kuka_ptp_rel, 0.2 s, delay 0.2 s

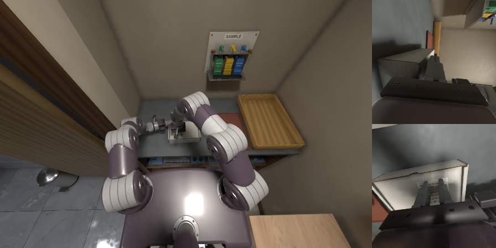R joints -31 52 24 77 -1 26 28, 446 39 930, 2 0 -100, -6 100 0, 24. L joints 13 80 35 42 -88 -82 -75, 544 74 940, 30 -94 -12, -11 -16 98, 0. Torso joints 850. Base. Camera 12 -1 1713, 55 -1 -83, -2 -100 0

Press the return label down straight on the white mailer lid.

R: PTP_REL {A1 0.00, A2 0.02, A3 -0.03, A4 -0.04, A5 0.00, A6 0.06, A7 -0.01}
R: GRIP(23.8)
L: PTP_REL {A1 0.04, A2 -0.65, A3 0.31, A4 0.44, A5 0.05, A6 -0.06, A7 -0.11}
L: GRIP(12.0)
